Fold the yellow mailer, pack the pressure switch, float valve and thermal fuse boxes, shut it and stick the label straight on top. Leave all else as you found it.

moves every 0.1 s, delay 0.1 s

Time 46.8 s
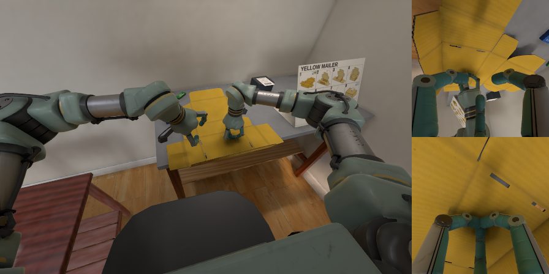C547 R530626367501600496529496404000t500494631i506503631m495503631e587559330 L489593348531583546411509544044t500530633i526485633m474485633e403546305

R501511494 B502499500
hold
hold
hold
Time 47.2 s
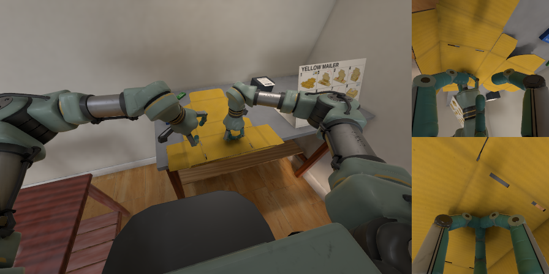C547 R530626366501600497528497404000t500494631i506503631m495503631e588559330 L489593348531583546411509544044t500530633i526485633m474485633e403546305

R501496497503504501500 L492503518497496495500
R502494495506508503500 L484507536494492490500
R504494492510513504500m523487477 L477511551491488487500
R504495489512516505500 L475511551491487486500
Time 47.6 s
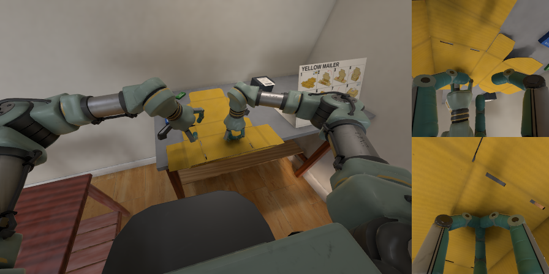C547 R530625364498600502521503402000t500494632i506503631m495503632e592560327 L485595357535583543409519536044t500530633i526485633m474485633e400552303

R505496487513517505500 L476510550492487486500
R504496487513517506500 L475510550492487486500
R504499488512516506500 L476510552492488486500
R503501491510514505500 L476511552492487486500
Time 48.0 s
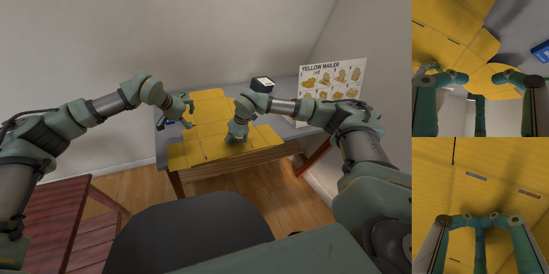C547 R532624361494598517503517401000t500494632i506503631m495503632e598562323 L478599373541582540409535521044t500530633i526485633m474485633e400558304

R502507494506509503500 L476511552492487486500
R501510496t500514489i481489482m519489482 L476512551492487486500
R499508498t500509492i486493488m515492487 L479514547493489488500
R499508498t500505496i491496493m510496493 L483519540495491490500
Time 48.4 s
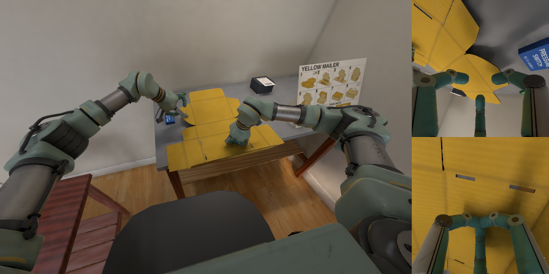C547 R532625360493597525491525403000t500494632i505502631m495503632e602565320 L471603392549578538414552503044t500530633i526485633m474485633e407564307

Rt500501498i496500497m504499497 L490526530497494494500
Rt500499500i499502500m502502499 L497529520
Rm502502499 L508522512
L516510507
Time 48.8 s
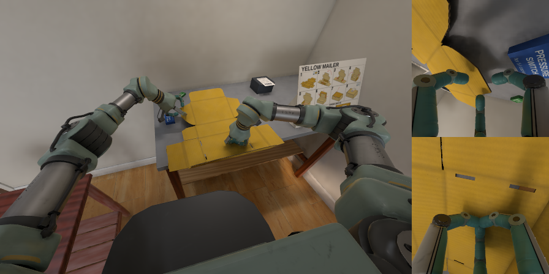C547 R532625360493597525492524403000t500491632i506502630m494503631e602565321 L468612402552576538419558495044t500530633i526485633m474485633e420567311

Rm502501499 L521500506
L521495503501501501500
Rm502501500 L517486495503506503500
L511476485506513506500
